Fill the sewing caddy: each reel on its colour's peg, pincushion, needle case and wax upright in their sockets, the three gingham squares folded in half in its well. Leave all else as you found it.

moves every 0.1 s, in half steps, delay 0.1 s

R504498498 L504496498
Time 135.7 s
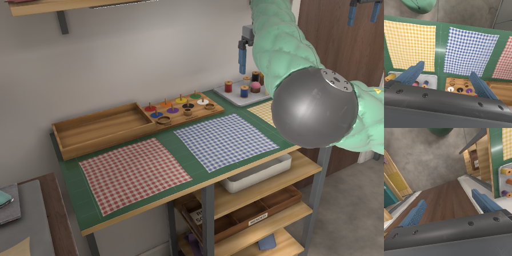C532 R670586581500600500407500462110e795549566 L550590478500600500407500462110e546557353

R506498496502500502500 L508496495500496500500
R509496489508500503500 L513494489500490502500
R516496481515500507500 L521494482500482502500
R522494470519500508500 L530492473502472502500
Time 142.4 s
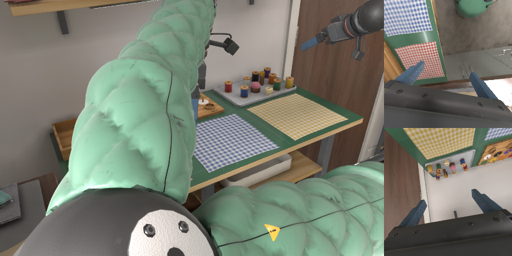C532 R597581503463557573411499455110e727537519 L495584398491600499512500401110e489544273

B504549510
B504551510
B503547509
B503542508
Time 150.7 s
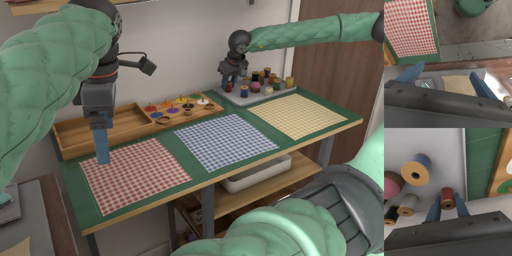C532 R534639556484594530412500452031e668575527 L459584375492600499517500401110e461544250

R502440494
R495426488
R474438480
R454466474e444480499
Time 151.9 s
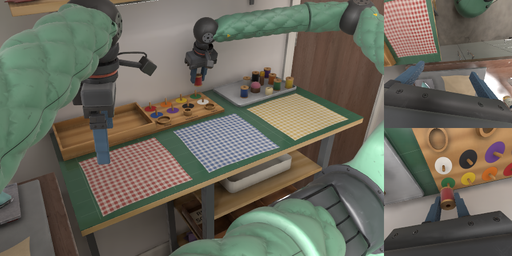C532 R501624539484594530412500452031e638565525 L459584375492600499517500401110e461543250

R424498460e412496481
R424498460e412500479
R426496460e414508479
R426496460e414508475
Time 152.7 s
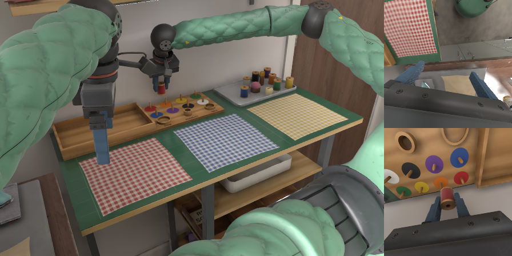C532 R467625523484594529412500452031e604564516 L459584375492600499517500401110e461543250

R458508481
R475504488
R490500495
hold
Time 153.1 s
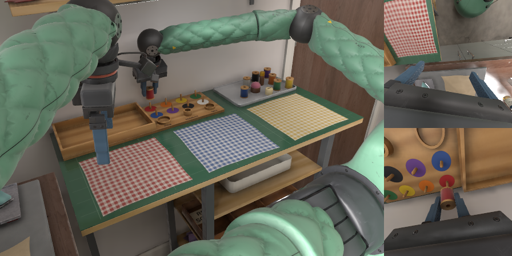C532 R458627520484594530412500452031e594566512 L459584375492600499517500401110e461543250

hold
hold
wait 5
R502502498
R502506498
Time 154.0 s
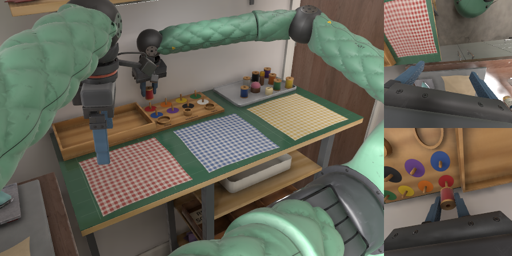C532 R458627520483594530412500452031e593567512 L459584375492600499517500401110e461543250

R502508500
R502508500
R502508500
R502508498
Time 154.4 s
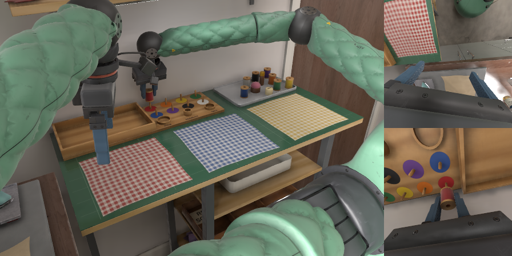C532 R457629520484594530412500452031e593568512 L459584375492600499517500401110e461543250

R504506498
R504506500
R502506500
R502508500
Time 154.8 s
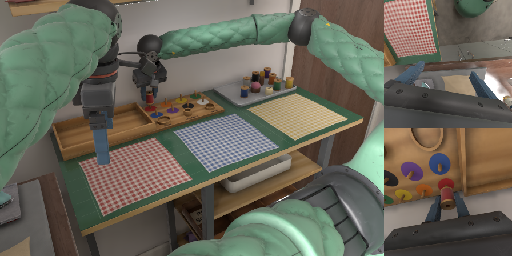C532 R457631520483594530412500452031e593569512 L459584375492600499517500401110e461543250

R504508500
R504508500
R502506500
R502506500
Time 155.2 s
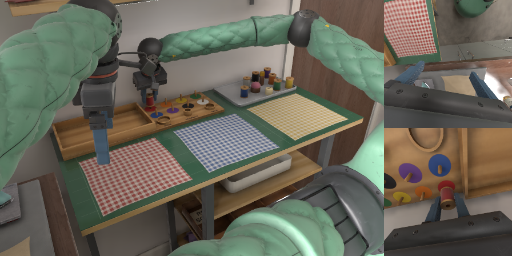C532 R457634520483594530412500452031e593570513 L459584375492600499517500401110e461543250

R504506498
R504508498
R504508500
R502508500
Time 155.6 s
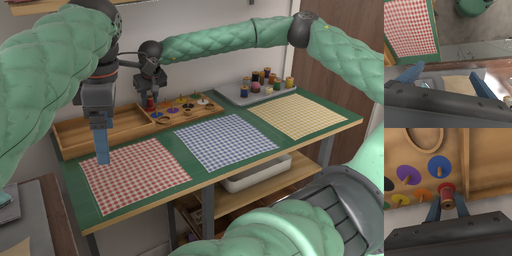C532 R457636520483594530412500452031e593571513 L459584375492600499517500401110e461543250

R502504500
hold
hold
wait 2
R504498498500500500511
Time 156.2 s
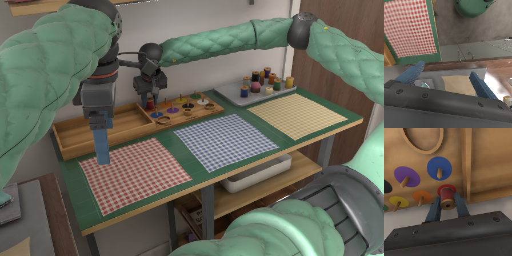C532 R457638520484594530412500452031e593572513 L459584375492600499517500401110e461543250

hold
R502496500
hold
hold
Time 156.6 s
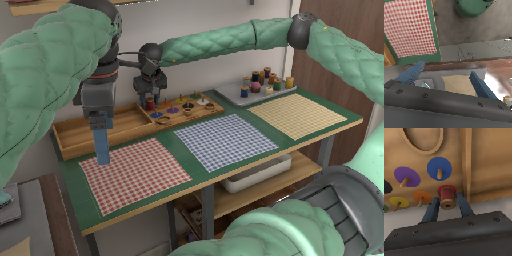C532 R457638520484594530412500452042e592572513 L459584375492600499517500401110e461543250

hold
R504484498
R504470500
R506454500
R510444501
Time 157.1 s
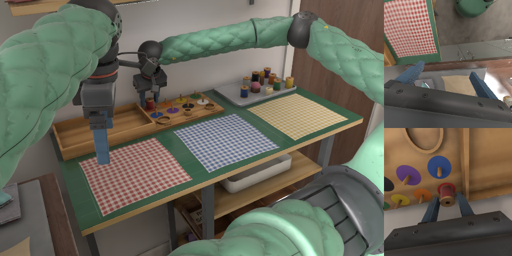C532 R457635520484594530412500452042e593571513 L459584375492600499517500401110e461543250

R531446508
R557458515
R582476525e566488527
R595490530e577492530
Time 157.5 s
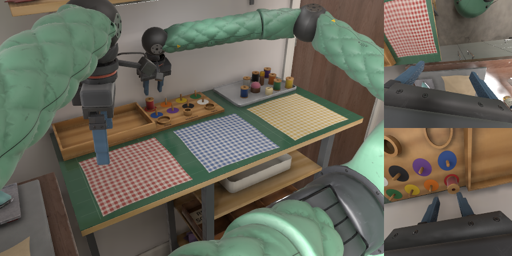C532 R464625521484594530412500452042e600566514 L459584375492600499517500401110e461543250

R601496532e583496529
R601498528500500500500
R599498528
R599498530 L502498498
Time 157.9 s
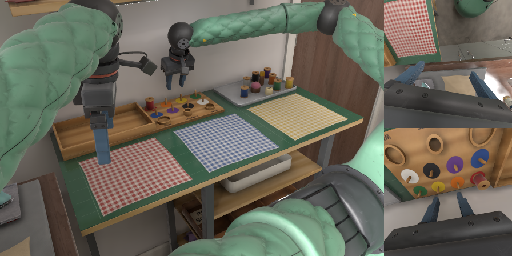C532 R484624528483594530412500452042e620563521 L459584375492600499517500401110e461543250

R601498532
R601498530
R601498530e589506511
R599498530e583504505
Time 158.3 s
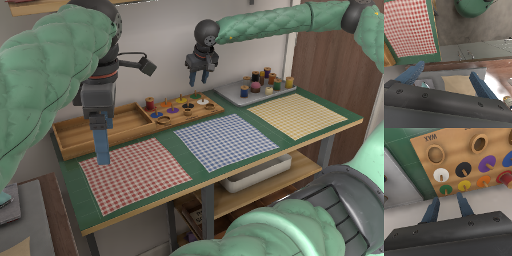C532 R506624534483594530412499452042e642564525 L459584375492600499517500401110e461543250

R597496530
R599498530
R601498530
R601498530e588512495
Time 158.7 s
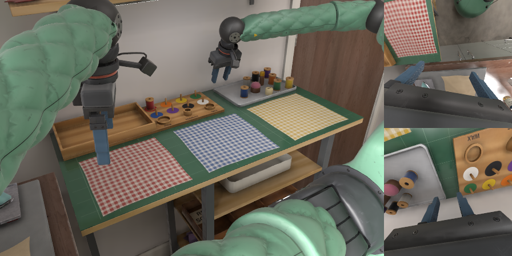C532 R527624540483594530412500452042e663565525 L459584375492600499517500401110e461544250

R599496530e586510491
R601496530e587514487
R601500530
R601498530
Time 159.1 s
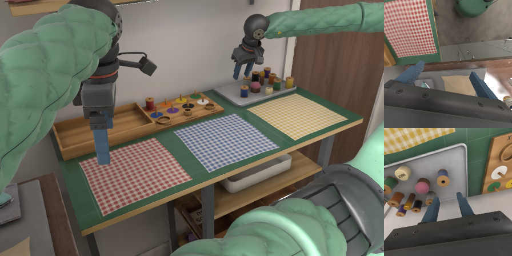C532 R548624547483594530412500452042e684568522 L459584375492600499517500401110e461544250

R601496530
R599498530e582518475
R593500528
R582504525
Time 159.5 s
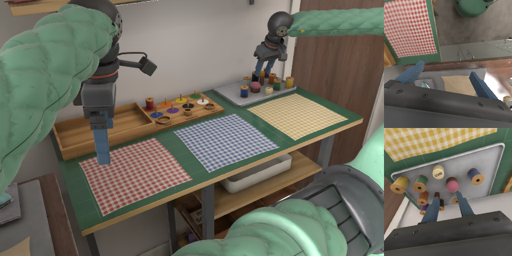C532 R570624553483594530412499452042e704573517 L459584375492600499517500401110e461544250

R562520517
R541534511
R518542505
R508546501
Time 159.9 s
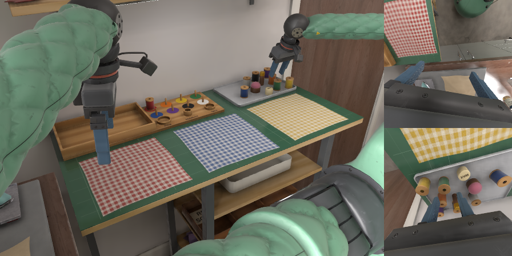C532 R584628557483594530412499452042e716578512 L459584375492600499517500401110e461544250

R502540500e496508504
R502532500
R502522498
R502514498
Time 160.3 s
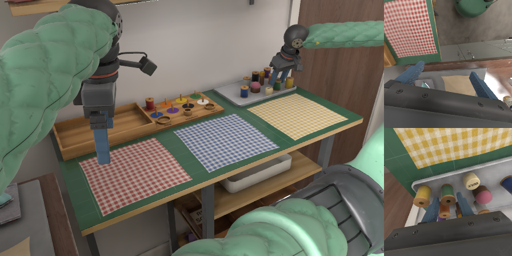C532 R584638558483594530412500452042e717580513 L459584375492600499517500401110e461544250

R500506498
hold
hold
R502496500500500500496
